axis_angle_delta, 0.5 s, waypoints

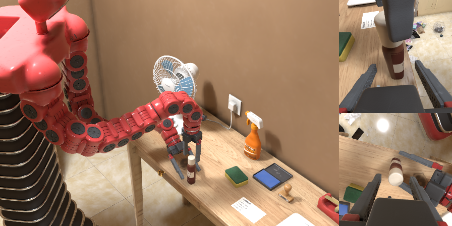R 615 48 154, 0 1 -100, -81 58 0, 56. L 609 59 48, 54 -62 -57, -75 -66 0, 76. Camera 741 -1443 1447, -12 80 -58, 99 13 -2

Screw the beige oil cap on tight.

right position: 1.8 -5.3 2.9; rotation: 0.40 -0.92 0.01 14.2; gripper: 8.0
left position: -3.6 4.0 4.5; rotation: -0.04 0.11 -0.99 0.5; gripper: 8.0
